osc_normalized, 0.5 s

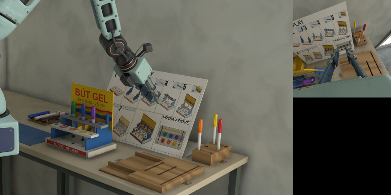R 623 168 205, 68 26 -69, 35 -93 0, 27. Base. Camera -196 -1159 567, 50 84 -23, 86 -50 5

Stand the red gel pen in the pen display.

[0.611, -0.385, -0.004, -0.001, 0.010, 0.017, 0.61, 0.000, 0.000, 0.000]
